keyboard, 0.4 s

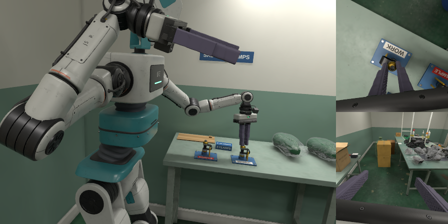R 130 -18 492, 93 29 -21, -25 11 -96, 128. L 449 440 1241, 4 99 -10, -91 -1 -42, 22. Base. Camera 1285, 1 22 97, 100 -5 0

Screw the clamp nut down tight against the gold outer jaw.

L> a1 w3 i5 j2
